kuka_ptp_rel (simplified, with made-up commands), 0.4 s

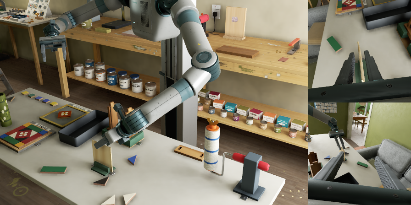R joints 51 53 -63 117 -81 25 -33, 592 -64 377, 32 90 -29, 94 -33 0, 83. L joints 40 62 -64 74 131 -52 86, 604 394 126, 26 -72 -64, -95 -31 -4, 26. Torso joints 887. Base. Camera 1081 1498 880, -51 -74 -44, -82 57 -3

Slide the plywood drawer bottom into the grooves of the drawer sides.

L: PTP_REL {A1 -0.11, A2 -0.08, A3 0.09, A4 -0.19, A5 0.07, A6 -0.08, A7 -0.17}
